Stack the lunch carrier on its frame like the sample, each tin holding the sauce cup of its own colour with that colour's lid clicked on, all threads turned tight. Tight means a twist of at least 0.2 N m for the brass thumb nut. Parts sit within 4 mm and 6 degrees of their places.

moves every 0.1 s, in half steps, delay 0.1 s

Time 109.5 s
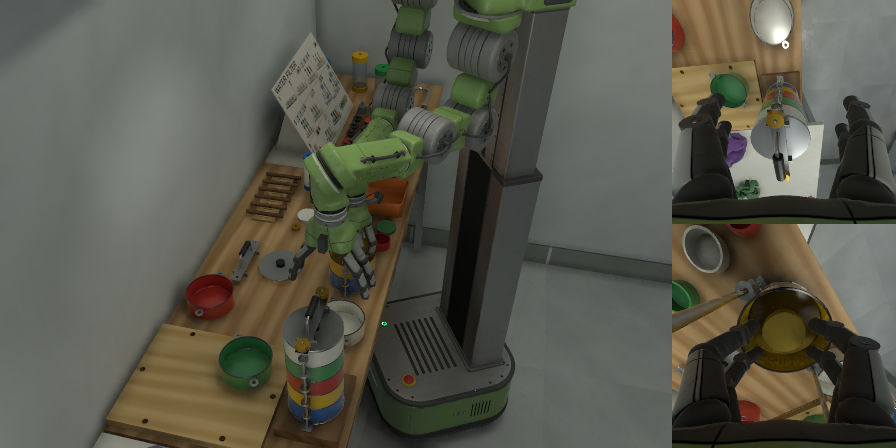C540 R505780564500600500560500420053t518466647i518535646m482535646r482466646e533722637 L492732484500600500593500464126t519575647i518426647m482426647r482574647e541688542

R502408504
R501402502
R503402501 L503500507
R503402501 L504512524500504500500
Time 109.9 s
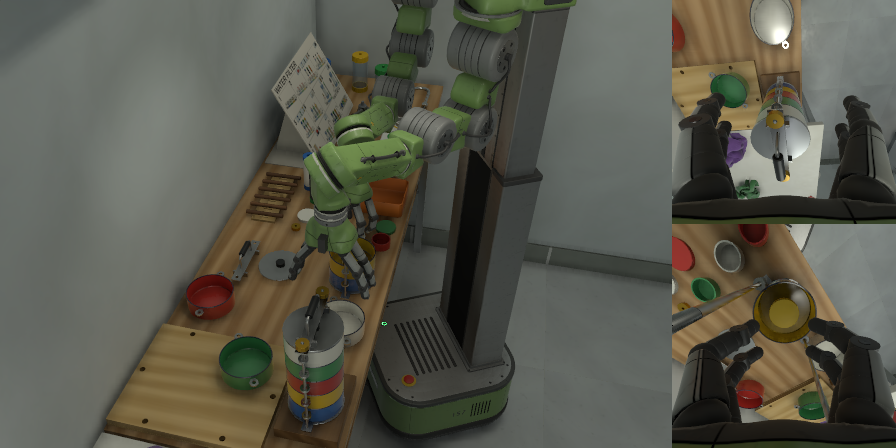C540 R505759564500600499560500420053t518466647i518535646m482535646r482466646e533715635 L493732485500600500593500464126t519575647i518426647m482426647r482574647e542688542

R501400502 L503530544500508500500
R498400505 L497550566500512500500e514550540
R494410516e494458492 L483562579500516500500e509560544
R470448547 L462568574500518500500e497552534
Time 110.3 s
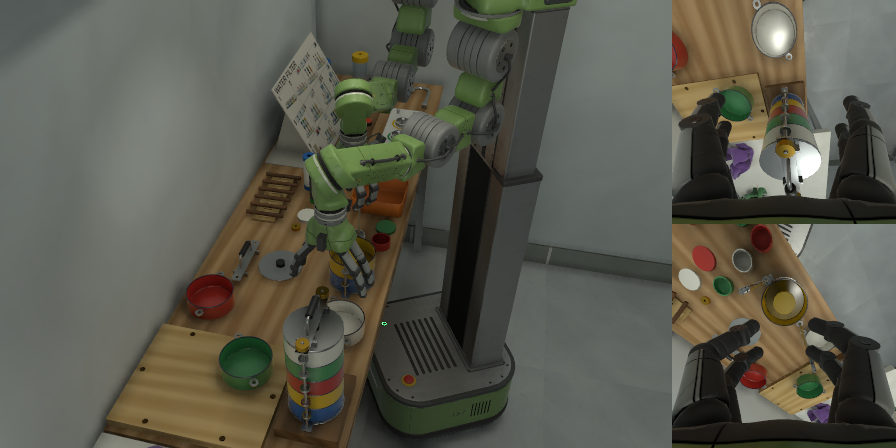C540 R504739565499600500560500420053t518466647i518535646m482535646r482466646e532703633 L491742497500600500590500456126t519575647i518426647m482426647r482574647e545697550

R444490575 L439566562500518500500
R436520596 L421558546500516500500
R439536603 L416552533500514500500
R449542606 L431538522501512502500
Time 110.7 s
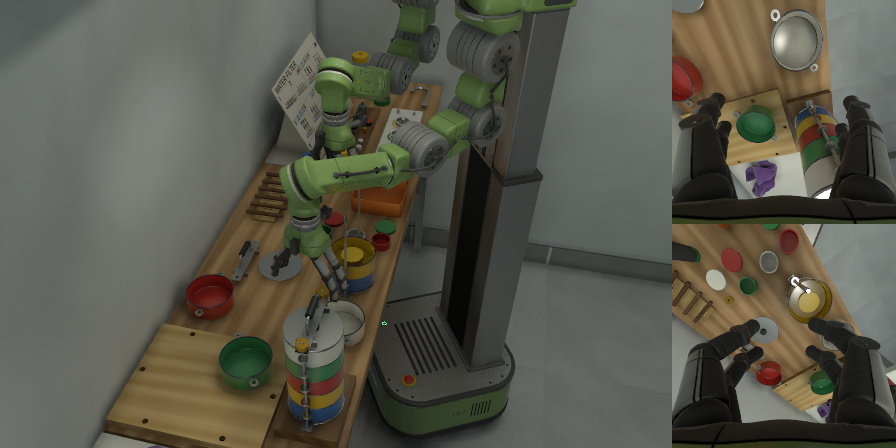C540 R492740584500600499560499420053t518466647i518535646m482535646r482466646e530706645 L476756507501600500584499445126t519575647i518426647m482426647r482574647e537704552

R461544609 L454524515499508503500
R472544615 L481508506
R477544618 L498498501
R480544619
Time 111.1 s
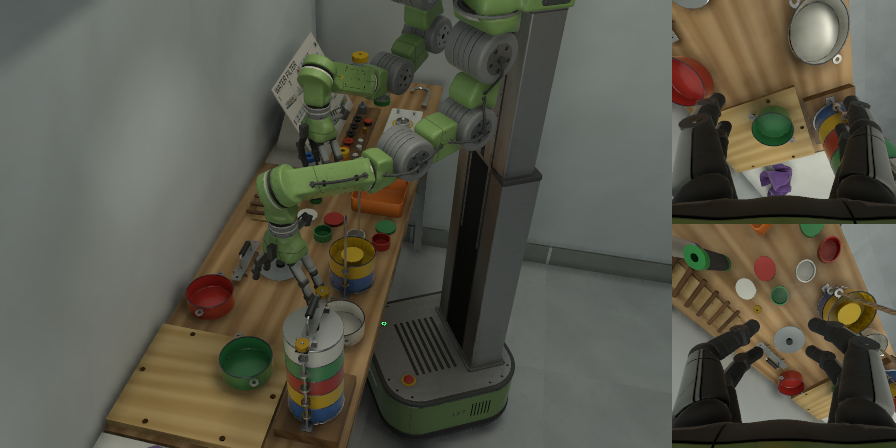C540 R484750608500600499560499420053t518466647i518535646m482535646r482466646e535713660 L469760509501600499582499442126t519575647i518426647m482426647r482574647e533705552

R479544617 L502498504501500502500
R477544616
R479544611
R484536591
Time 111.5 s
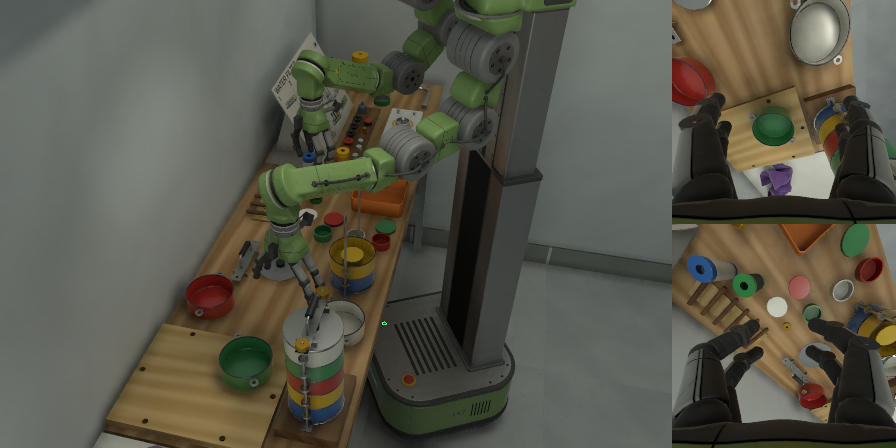C540 R479759632500600499560499420053t518466647i518535646m482535646r482466646e543719670 L469760509500600500582500442126t519575647i518426647m482426647r482574647e533705552

R491524562
R497512534
hold
hold
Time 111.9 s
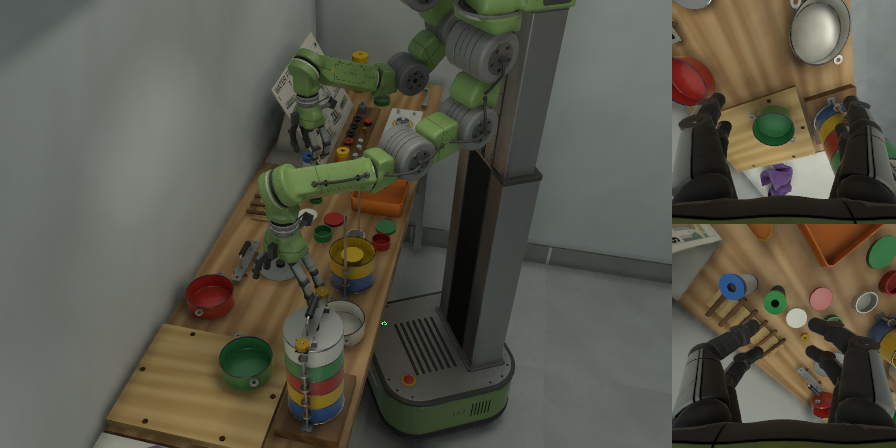C540 R478762641500600500560500420053t518466647i518535646m482535646r482466646e545720672 L469760509500600500582500442126t519575647i518426647m482426647r482574647e533705552

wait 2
Re505454502
L503498501
hold
B502504495
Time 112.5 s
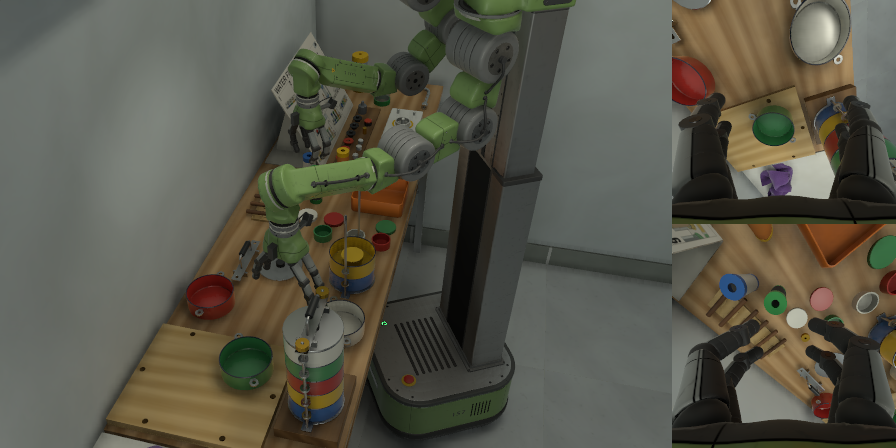C540 R478762641500600500560500420053t518466647i518535646m482535646r482466646e545720672 L469760509500600500582500442126t519575647i518426647m482426647r482574647e533705552

B506513482
B512525464
B518536448
B522541441
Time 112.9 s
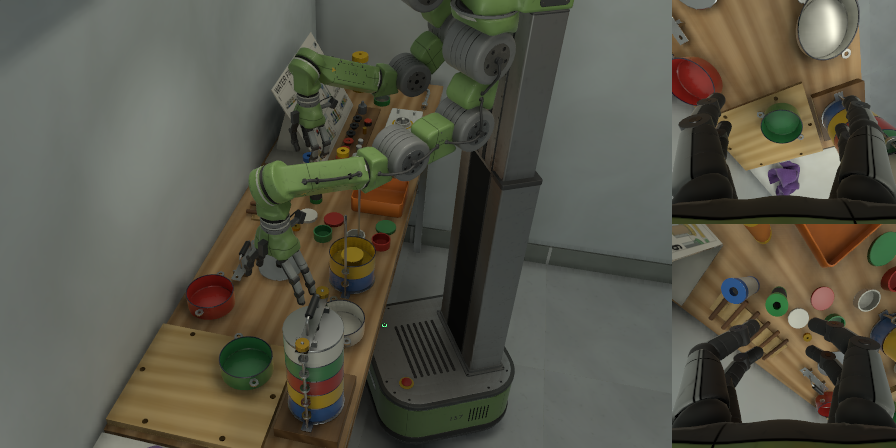C540 R477762642499600499554500416053t518466647i518535646m482535646r482466646e547720665 L459759511499600499577500436126t519575647i518426647m482426647r482574647e523705546

B522541442
B518535451
B512524465
B505510484
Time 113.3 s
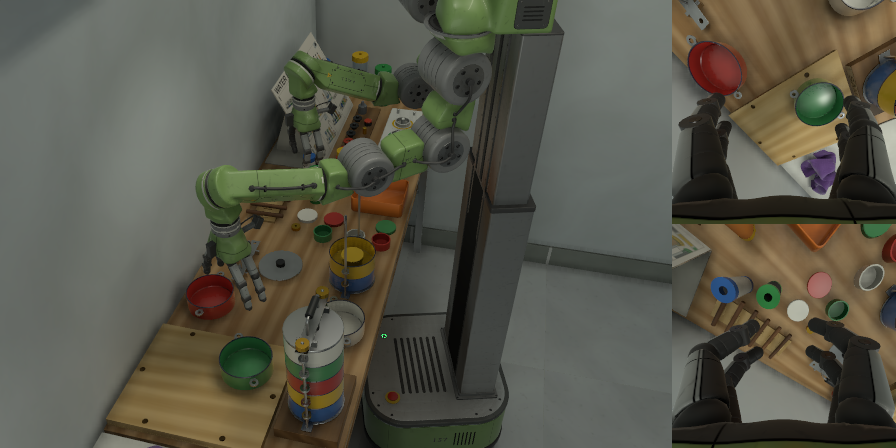C540 R474762637500600501540501408053t518466647i518535646m482535646r482466646e548720653 L435761511500600501566500425126t519575647i518426647m482426647r482574647e507705539

hold
R510498513498500501500
hold
R499500492
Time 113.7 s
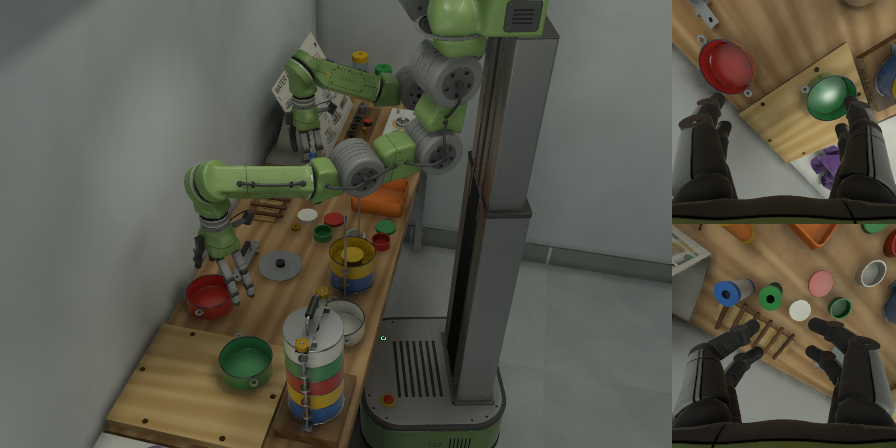C540 R476762641500600499539500408053t518466647i518535646m482535646r482466646e549720653 L435759515499600499565500424126t519575647i518426647m482426647r482574647e507705539

hold
hold
hold
hold
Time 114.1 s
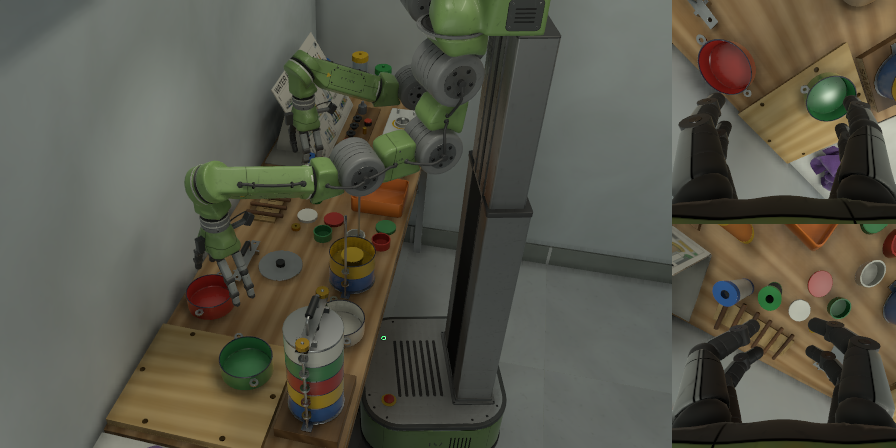C540 R474762638500600500539500408053t518466647i518535646m482535646r482466646e548720652 L434760513500600500565500424126t519575647i518426647m482426647r482574647e507705539

hold
L496512521
L483536537
L471556551
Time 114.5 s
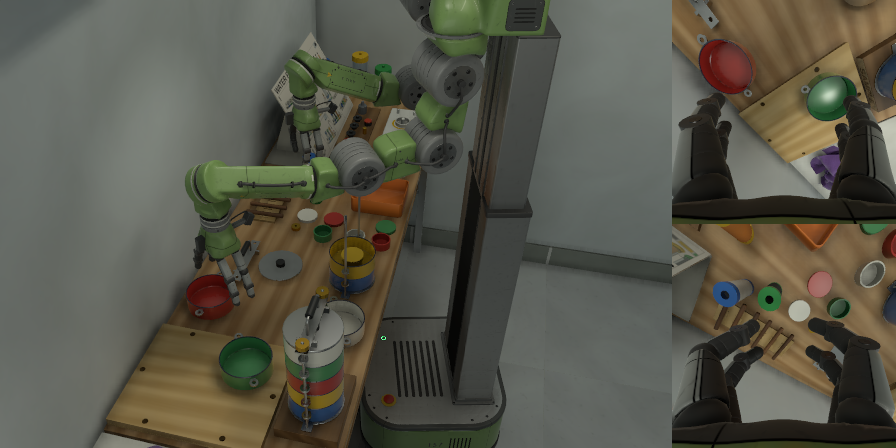C540 R476762639500600500539500408053t518466647i518535646m482535646r482466646e548720653 L433762516500600500565500424126t519575647i518426647m482426647r482574647e506707540

L465568562
L464572569
L464570571
L465568573
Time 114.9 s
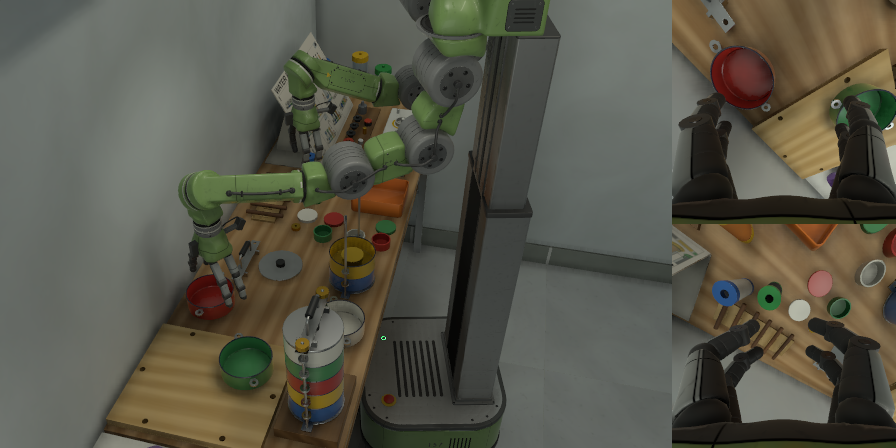C540 R475762639500600500539500408053t518466647i518535646m482535646r482466646e548720653 L425777529501600500565499424126t519575647i518426647m482426647r482574647e500711545

L467566568
L476552551
L484534535
L492516518
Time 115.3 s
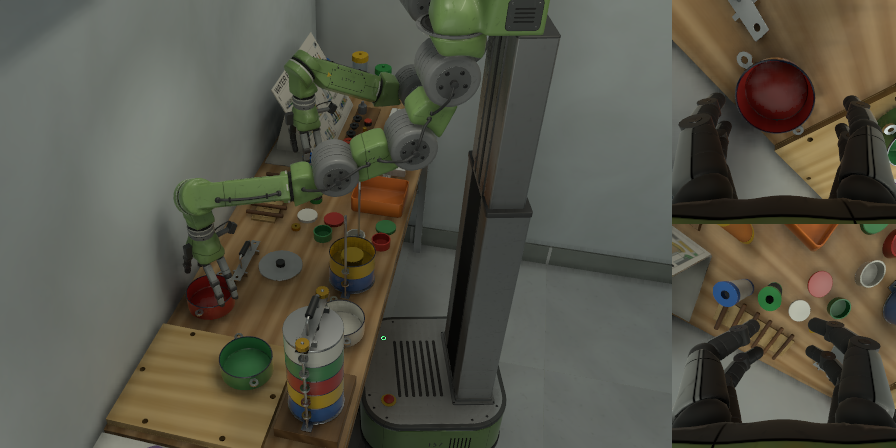C540 R475762639500600500539500408053t518466647i518535646m482535646r482466646e549720653 L419790542501600500565499424126t519575647i518426647m482426647r482574647e494712549

L498504505
hold
hold
hold
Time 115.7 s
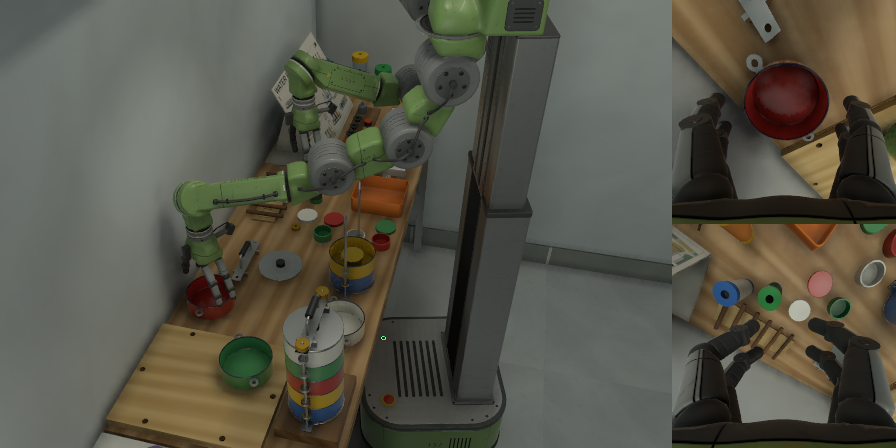C540 R475762639500600500539500408053t518466647i518535646m482535646r482466646e549720653 L418791543500600500565500424126t519575647i518426647m482426647r482574647e493712550

L503498501
L502512499t500494500i500505500m500505500r500495500
L503534497
L502542495m500504500r500496500
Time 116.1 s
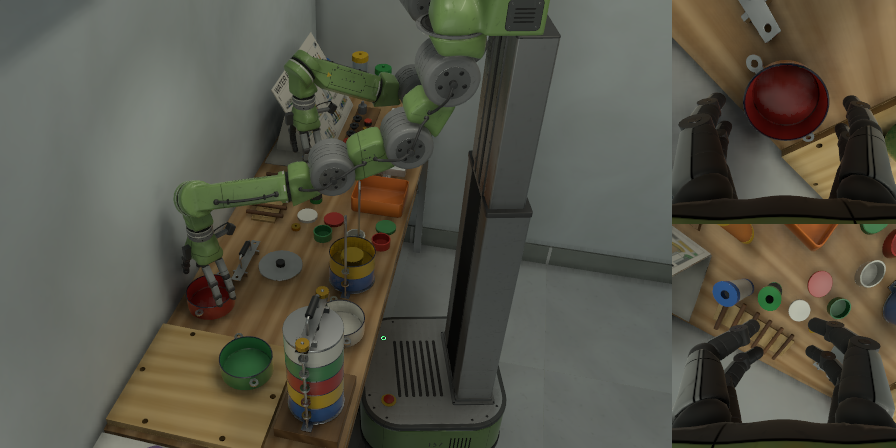C540 R475762639500600500539500408053t518466647i518535646m482535646r482466646e549720653 L418794543500600500565500424125t519571647i518429647m482429647r482571647e493713549

L501532497t500498499i500504499m500504499r500496499
L502518499t500498500i500504500m500504500r500496500
L504508500t500497500i500504500m500504500r500495500
Lt500497500i500505500m500505500r500495500
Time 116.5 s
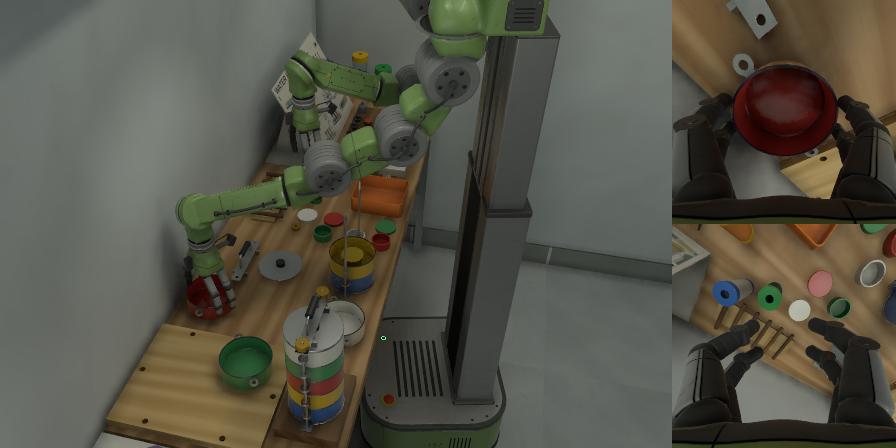C540 R475762639500600500539500408053t518466647i518535646m482535646r482466646e549720653 L418800543500600500565500424117t519567647i518435647m482435647r482565647e491713549

Lt500497500m500505500r500495500
Lt500497500i500504500m500505500r500495500
Lt500497500i500501500m500499500r500501500
Lt500497499i500499500m500499500
Lt499500500i500502501m500504501r500496501
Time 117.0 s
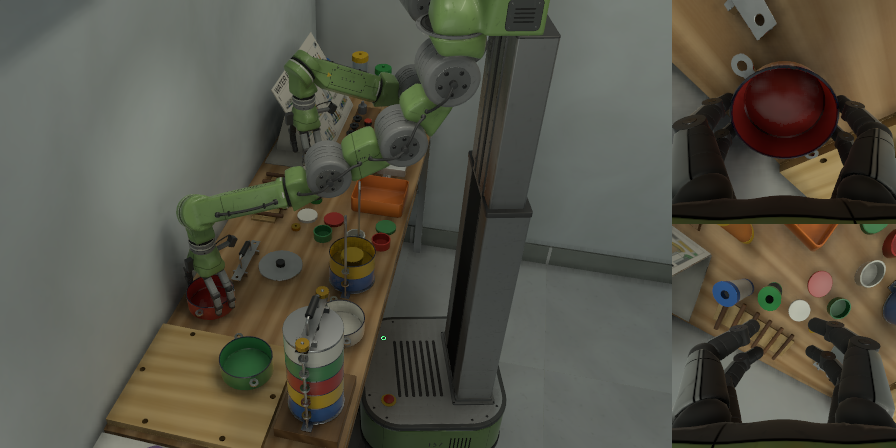C540 R475762639500600500539500408053t518466647i518535646m482535646r482466646e549720653 L418800543500600500565500424108t519562647i518439647m482437646r482563646e491713549

Lt500497501i500509502m500510502r500489502
Lt500493502i500516502m500516502r500484502
Lt500490501i500516501m500516501r500483501
Lr500483502
Lt500491501
hold
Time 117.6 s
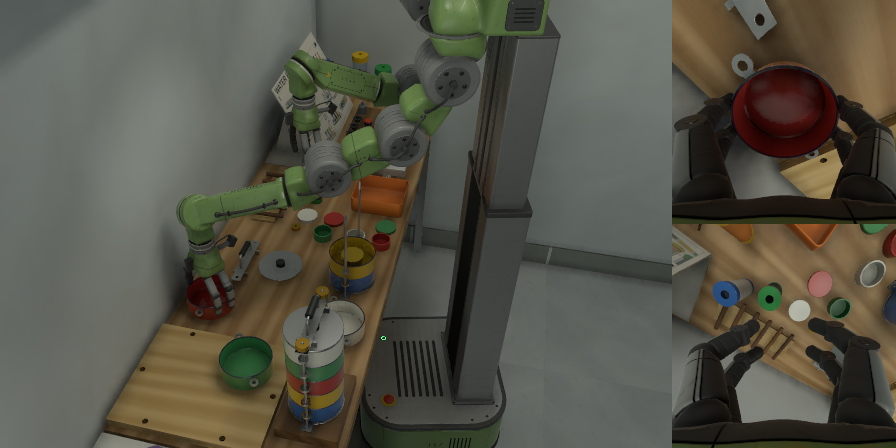C540 R475762639500600500539500408053t518466647i518535646m482535646r482466646e549720653 L418800543500600500565500424105t519561647i518441647m482440647r482561647e491713549

hold
L502498499
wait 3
R524498505 L503480501
R544498512 L504460505500502500500
R549500514 L508438518500508500500
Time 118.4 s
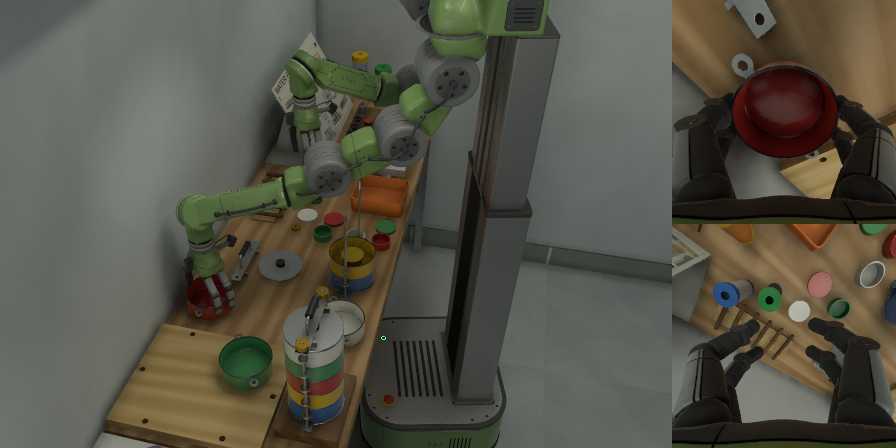C540 R478762640500600500539500408053t518466647i518535646m482535646r482466646e553720653 L418798543500600500565500424105t519561647i518441647m482440647r482561647e493713549

R543500510 L513422536500514500500
R526500506 L517412556500518500500
L520410570500520500500
L522412575500518500500
